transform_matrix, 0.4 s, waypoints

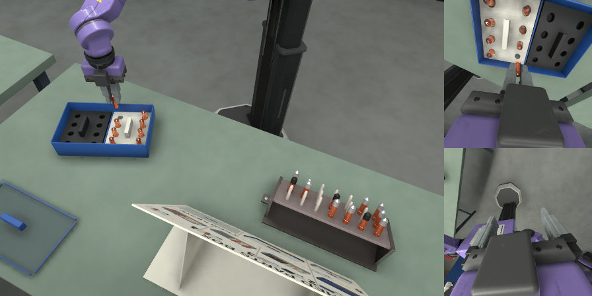R 353 -235 1441, 0 0 -100, 0 -100 0, 94. L 569 350 957, 0 0 -100, 96 -27 0, 13. Base. Camera 487 1060 1587, -20 -58 -79, -96 28 4
right matrix: 1.000 0.001 0.001 0.353 0.001 -1.000 0.001 -0.235 0.001 -0.001 -1.000 1.441; gripper: 0.094
left matrix: 0.274 0.962 -0.002 0.569 0.962 -0.274 0.003 0.350 0.002 -0.003 -1.000 0.957; gripper: 0.013
base: 0.000 0.000 0.000

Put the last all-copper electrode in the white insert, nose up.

left matrix: 0.274 0.962 -0.003 0.568 0.962 -0.274 -0.014 0.350 -0.015 0.001 -1.000 0.945; gripper: 0.000
